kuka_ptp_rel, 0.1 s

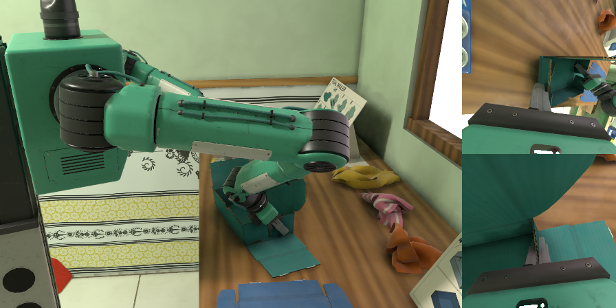R joints 82 23 -128 111 -155 70 -59, 547 -100 25, 61 -4 -79, -7 -100 0, 2. L joints 71 61 -96 111 95 -41 33, 521 203 106, 12 -58 -81, -14 -81 57, 0. Torso joints 690. Base. Camera 16 -983 674, 36 85 -38, 92 -40 -1

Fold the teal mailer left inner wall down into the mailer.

R: GRIP(0.0)
L: PTP_REL {A1 0.22, A2 -0.33, A3 -0.13, A4 0.73, A5 -1.36, A6 0.25, A7 2.25}
